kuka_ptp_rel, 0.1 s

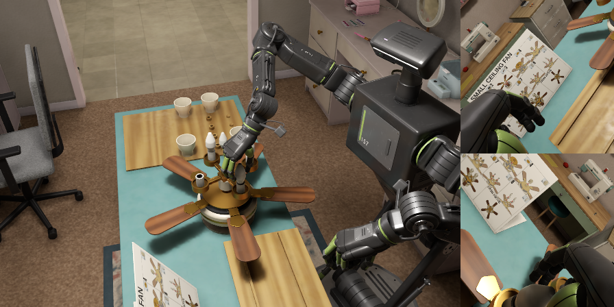R joints 127 42 -124 117 76 -55 69, 475 -142 270, 0 0 -100, 98 18 0, 41, tips 15 18 124, 23 74 125, 6 75 125, -10 40 65, -22 40 59. L joints 118 77 -92 102 107 -76 -6, 433 345 368, 0 -1 -100, -82 57 0, 48, tips 15 -15 124, 24 -78 125, 6 -79 126, -9 -40 66, -22 -39 60. Torso joints 461. Base. Camera 916 843 1220, -30 -72 -63, -91 41 -4

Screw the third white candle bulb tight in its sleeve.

R: PTP_REL {A1 -1.65, A2 1.76, A3 1.30, A4 -1.99, A5 6.17, A6 2.93, A7 -13.98}
R: GRIP(41.7)
R: SET_little({little_x 1.0, little_y -1.0, little_z 1.1})
L: GRIP(48.6)
